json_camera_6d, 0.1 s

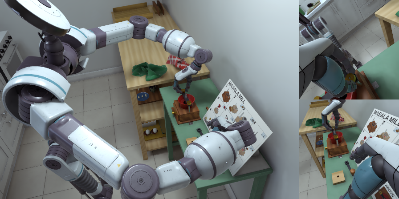R 276 168 1207, -44 55 71, 35 -62 70, 119, tips 21 -14 152, 30 130 154, 6 130 154. L 205 -62 1562, 11 78 62, 99 -15 1, 17, tips 22 -38 154, 34 -75 155, 9 -75 155. Base. Camera 1111, -11 -77 -63
{"right": {"position": [0.276, 0.168, 1.207], "rotation": [-0.823, -0.562, -0.082, 0.355, -0.621, 0.699], "gripper": 0.119, "thumb": [0.021, -0.014, 0.152], "index": [0.030, 0.130, 0.154], "middle": [0.006, 0.130, 0.154]}, "left": {"position": [0.205, -0.062, 1.562], "rotation": [-0.100, -0.611, 0.785, 0.989, -0.150, 0.009], "gripper": 0.017, "thumb": [0.022, -0.038, 0.154], "index": [0.034, -0.075, 0.155], "middle": [0.009, -0.075, 0.155]}, "base": [0.000, 0.000, 0.000]}

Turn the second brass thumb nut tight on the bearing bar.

{"right": {"position": [0.276, 0.168, 1.207], "rotation": [-0.823, -0.562, -0.081, 0.355, -0.621, 0.699], "gripper": 0.119, "thumb": [0.021, -0.014, 0.152], "index": [0.030, 0.130, 0.154], "middle": [0.006, 0.130, 0.155]}, "left": {"position": [0.203, -0.061, 1.562], "rotation": [0.233, -0.638, 0.734, 0.967, 0.068, -0.248], "gripper": 0.002, "thumb": [0.022, -0.056, 0.149], "index": [0.033, -0.068, 0.153], "middle": [0.008, -0.069, 0.152]}, "base": [0.000, 0.000, 0.000]}
